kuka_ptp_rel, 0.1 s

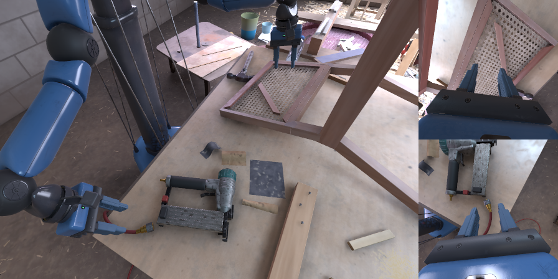R joints 67 18 63 28 -90 75, 338 -559 145, 38 33 -87, 59 -81 -5, 44. L joints -11 9 95 -2 -93 111, 524 138 231, 19 0 -98, -97 -18 -18, 46. Torso joints 820. Camera 629 -611 647, -33 56 -76, 88 47 -3

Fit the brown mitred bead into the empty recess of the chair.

R: PTP_REL {A1 1.18, A2 2.09, A3 -4.25, A4 1.23, A5 -0.80, A6 -5.15}
L: PTP_REL {A1 -1.72, A2 -1.32, A3 0.42, A4 -0.06, A5 1.96, A6 8.16}
